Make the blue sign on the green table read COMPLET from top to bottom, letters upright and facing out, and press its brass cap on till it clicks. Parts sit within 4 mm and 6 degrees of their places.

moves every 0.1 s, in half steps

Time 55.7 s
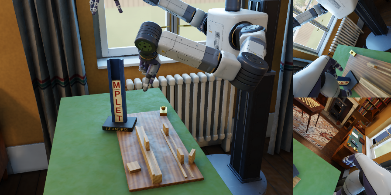C523 R454532576500600500402500479096t515488623i521606624m504606625r487607622l472604602e505520652 L499589491475596509469501405037t515489625i515417626m506457574r490460566l478461559e575568460

L562574436500508498500
L562578436500508500500
L564578434500506500500l501500500
L564578436498506500500
L564576436498506498500
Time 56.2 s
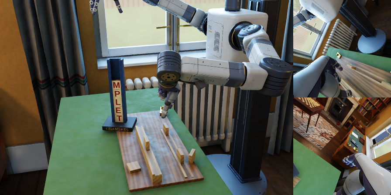C523 R454532576500600500402500479096t515488623i521606624m504606625r487607622l472604602e505520652 L514607475475596510464501407039t515490625i515416626m506457574r490460566l479461560e593571456

L562576436498506498500
L560576436500506498500
L559572440500506500500
L551562449500506500500
L540548460498504500500
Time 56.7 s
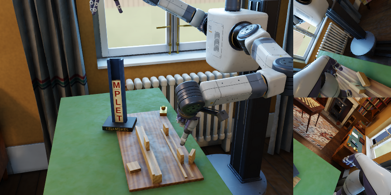C523 R454532576500600500402500479096t515488623i521606624m504606625r487607622l472604602e505520652 L529625460476596511459501409039t515490625i515416626m506457574r490460566l479461560e603570455

L527534471
L515518485
hold
hold
hold
L498508502500502500500t500499500i500501500
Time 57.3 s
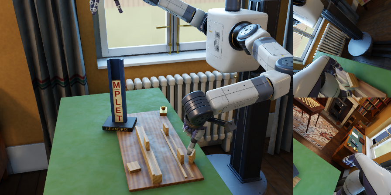C523 R454532576500600500402500479096t515488623i521606624m504606625r487607622l472604602e506520652 L533629456476597511458500409039t515490625i515416626m506457574r490460566l479461560e605570455

L498518502t500493499i500506499m500500498r500500499l500500499
L498528502t500499500i500501500m500500499r500499500l500500499e490502499
L498532500t500491499i500508499m500500498r500500498l500500499
L498528500t500501500i500499500m500500501r500500501l500500501
L500524502r500500501
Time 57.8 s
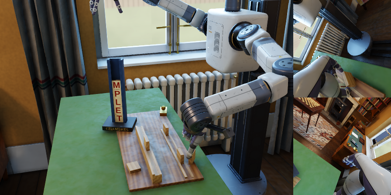C523 R454532576500600500402500479096t515488623i521606624m504606625r487607622l472604602e506520652 L532635457476597511457500410029t515484624i515423625m506457573r490460565l479461559e603571456

L500514502
L500506500
hold
hold
Lt500495500i500505500
L500502500
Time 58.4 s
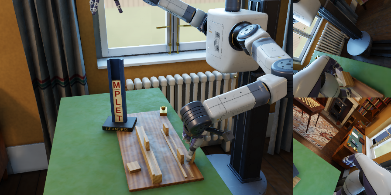C523 R454532576500600500402500479096t515488623i521606624m504606625r487607622l472604602e506520652 L532637457476597511457500410033t515486624i515420625m506457574r490460566l479461560e603572456

Lt500495500i500505500
Lt500496500i500505500
Lt500496500i500505500
Lt499500500i500501500
Lt500492499i501508499m500500499r500500499l500500499
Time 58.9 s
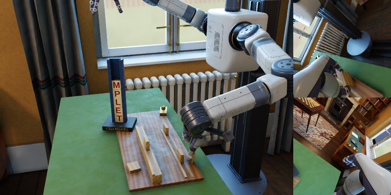C523 R454532576500600500402500479096t515488623i521606624m504606625r487607622l472604602e506520652 L532638457476597511457500410026t515482625i515425626m506457574r490460566l479461560e603572456

L500498500t501484497i502516497m500500497r500500497l501500497
L500486500t502478495i502521495
L498468502m500500497r500500497l501499497
L493444509500492498500t502478495i502523494m500500497r500500497l501500497
L486426517500482498500m500500497r500500497l500500498
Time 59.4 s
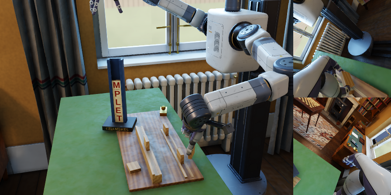C523 R454532576500600500402500479096t515488623i521606624m504606625r487607622l472604602e506520652 L532630458477597510460500408023t515480624i514427625m506456569r490460562l479461555e604570455

L474416527500472500500m500500497r500500497l500500498
L469416533500466502500
L465416535500460500500i504522494m500500497r500499497l500499498
L465416537500460500500
L463416538500460500500m500500497l500499498
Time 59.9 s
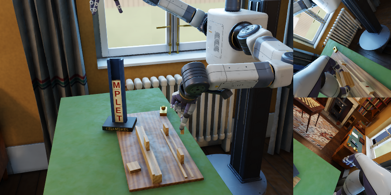C523 R454532576500600500402500479096t515488623i521606624m504606625r487607622l472604602e506520652 L524609466475597502489500401024t515480624i516427625m506456565r490459558l479460552e608566455

L464418540502460502500m500499498r499499498
L462422542502458502500
L460424544500458500500
L456428546500458500500m500499499r500498499l500499499
L452432549500460500500
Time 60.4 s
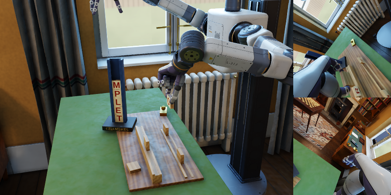C523 R454532576500600500402500479096t515488623i521606624m504606625r487607622l472604602e506520652 L514591476475597494524500403024t515480624i516427625m506455563r490457556l478458551e607564455

L451438551502460500500
L449440553500460500500e456496500
L447444555500458502500e450494503
L445448557500458502500e446492503
L441454560502460500500
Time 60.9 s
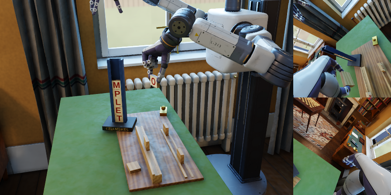C523 R454532576500600500402500479096t515488623i521606624m504606625r487607622l472604602e506520652 L501577489479597486555500417024t515480624i516427625m506455562r490457556l478458550e595563455

L440456562500460500500
L438462564500460500500
L436464566500458500500
L434464567500458500500
L434464567500460502500
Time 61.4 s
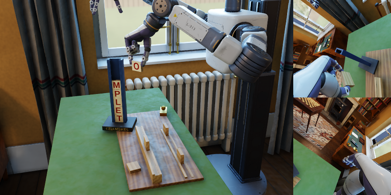C523 R454531576500600500402500479096t515488623i521606624m504606625r487607622l472604602e506520651 L486568504485597480580500440024t515480624i516427625m506455562r490457556l478458550e574560460

L434466567500460502500
L436466566500460500500
L436466566500458500500
L436466566500460502500
L441474560498464502500
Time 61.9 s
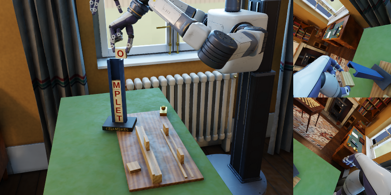C523 R454532576500600500402500479096t515488623i521606624m504606625r487607622l472604602e506520651 L470559520492597476595500470024t515480624i516427625m506455562r490457556l478458550e552553473

L452484549498470500500
L469502533500480500500
L482516518500488502500
L493516507
hold
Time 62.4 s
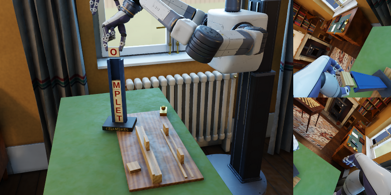C523 R454532576500600500402500479096t515488623i521606624m504606625r487607622l472604602e506520651 L464560526495597475598500483024t515480624i516427625m506455562r490457556l478458550e543550481

Le502496498
L500500500
hold
Lt503477494
hold
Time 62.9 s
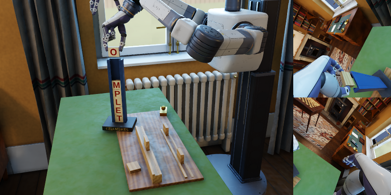C523 R454532576500600500402500479096t515488623i521606624m504606625r487607622l472604602e506520652 L464561526495597475598501482024t516480624i516427625m506455562r490457556l478458550e544550481

hold
L500500498500498500500
L502502498500496498500
L502506496
L502508496498496500500
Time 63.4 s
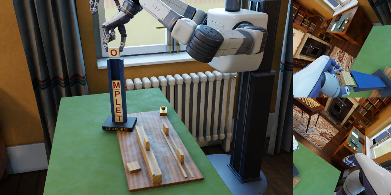C523 R454532576500600500402500479096t515488623i521606624m504606625r487607622l472604602e506520652 L465561525496597474599500484024t516480624i516427625m506455562r490457556l478458550e544550481

L502510496
L502514498
L502518500
L500522500
L500524500
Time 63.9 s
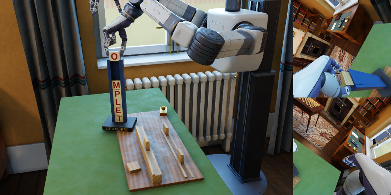C523 R454532576500600500402500479096t515488623i521606624m504606625r487607622l472604602e506520652 L465565525496596474599500485024t516480624i516427625m506455562r490457556l478458550e544551480

L500524500
L500516502
hold
hold
L500502500t501483496i501517496
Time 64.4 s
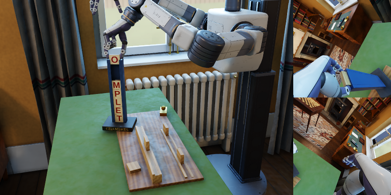C523 R454532576500600500402500479096t515488623i521606624m504606625r487607622l472604602e506520652 L465568525496596474599500485024t516480624i516427625m506455562r490457556l478458550e545553480

Lt500494499i500506499
L500504500t500501500i500499500
L500502498t500503500i501497500
L500492498t500504500i501495500
L499486494500496500500t500510500i501488500m500501505r500502504l500502504
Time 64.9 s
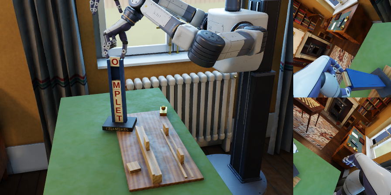C523 R454532576500600500402500479096t515488623i521606624m504606625r487607622l472604602e506520652 L465567525496596474599500485031t516485624i516423625m506455563r490457556l478458551e545553479

L502490484502488500500t499508500i499490500m500502507l500501503
L509506469502478500500t499505500i499495500m500502507r500502507l501502505
L513524449502466502500t499501500m500500506r500500504l501501503e520508480
L516540434504456502500i500501500m500500505r500500504e528514473
L517548428504450502500t500499500l500500502e531516471
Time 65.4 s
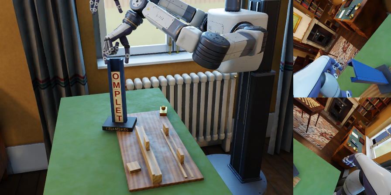C523 R454532576500600500402500479096t515488623i521606624m504606625r487607622l472604602e506520652 L468572514502597476599501511040t515491624i515415625m506457573r490459564l479461556e548554476

L519550426504450502500r500500502
L521552424504448502500l500500502
L521552424504448502500r500501501
L519552424504448502500r500501501l501500501
L519552424502448502500l501500501
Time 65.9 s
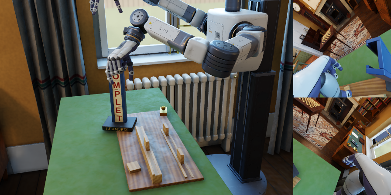C523 R454532576500600500402500479096t515488623i521606624m504606625r487607622l472604602e506520652 L473584496509598482585501552040t515491624i515416625m506457574r490460566l479461559e554560471

L519552426502448502500
L519556426502448502500
L519556430504450504500
L517560430504448504500e517520490
L518562432502448504500e510520495
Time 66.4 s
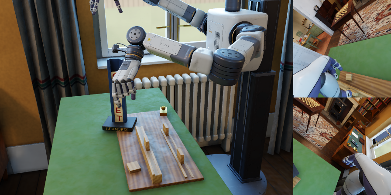C523 R454532576500600500402500479096t515488623i521606624m504606625r487607622l472604602e506520652 L478598479513599491555501584040t515491624i515416625m506457574r490460566l479461559e559566468

L516564434502448502500e508522497
L516566438500450504500e504524500
L514566436500448504500
L514570440500448504500
L513570443500448504500
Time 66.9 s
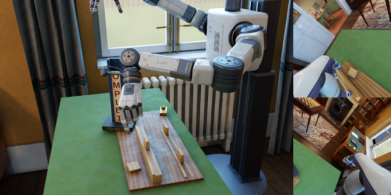C523 R455532576500600500402500479096t515488623i521606624m504606625r487607622l472604602e506520652 L481615464512599498514501599040t515491624i515416625m506457574r490460566l479461559e560571468

L513574445500448504500
L511574447501450506500
L511570451500452504500
L510562455500458504500
L507546465498468504500
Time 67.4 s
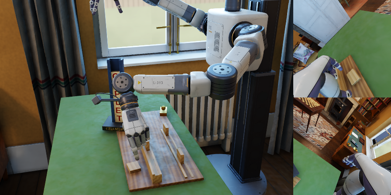C523 R454532576500600500402500479096t515488623i521606624m504606625r487607622l472604602e506520652 L484631452509600503474500597040t515491624i515416625m506457574r490460566l479461559e557579472

L506534475498478502500
L503516490500488502500
L502506496
hold
hold
L502510502498500498500t500497500i500503500
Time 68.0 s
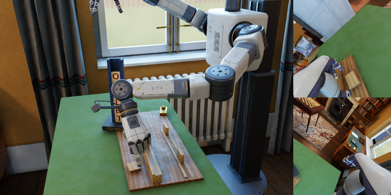C523 R454532576500600500402500479096t515488623i521606624m504606625r487607622l472604602e506520652 L485635449508600503467499594040t515491624i515416625m506457574r490460566l479461559e556581473

L502520502t500490500i500510500m500500498r500500499l500500499
L502530504t500496500i500504500m500499500r499500500l500501500
L500530502t501489499i501511499m500500498r500500498l500500499e496504502
L500530502t500503500i500496500m500500501r500500501l500500501
L500524500t500505500
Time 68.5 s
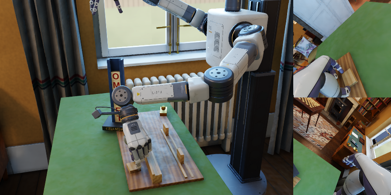C523 R454532576500600500402500479096t515488623i521606624m504606625r487607622l472604602e506520652 L485641450508600502467500594025t516481624i516425625m506456573r490460565l479461559e555582474

L500516500500498500500
Li500498500
hold
hold
Lt500494500i500505500
L502502500
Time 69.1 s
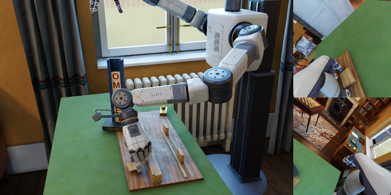C523 R454532576500600500402500479096t515488623i521606624m504606625r487607622l472604602e506520652 L485643450508600503466500594034t515487624i515420625m506456574r490460566l479461560e555583474

Li500505500
Lt500496500i500505500
Lt500496500i500505500
Lt500496500i500505500
Li500504499
L498502500t500488498i501512498m500500498r500500498l500500498
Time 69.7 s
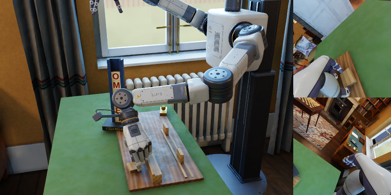C523 R454532577500600500402500479096t515488623i521606624m504606625r487607622l472604602e506520652 L485643450508600503466500594026t515482625i515427625m506457574r490460566l479461560e555583474

L498488502500502498500t501480495i502519495m500500497r500500497l501500497
L494470505498504496500t502478495i503520495m500500497r500500497
L483446512495514490500t502477495i503522494m500500497r500500497l501499497
L470428521492522481500t502478495m500500497r500500497
L457414530489532473500m500500497r500500497l500500498
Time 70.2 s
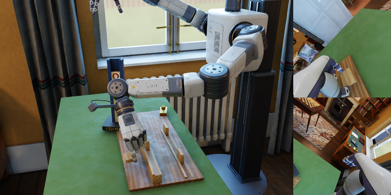C523 R455531576500600500402500479096t515488623i521606624m504606625r487607622l472604602e506520652 L482632452517599498476506597024t515481624i515427625m506456569r490460561l479460555e552580475

L447406537489538467500m500500497r500500497l500500498
L444402540488542463500
L446402541486542463500m500500497r500499497l500499498
L446402541486544463500e447442555
L446402543486544463500
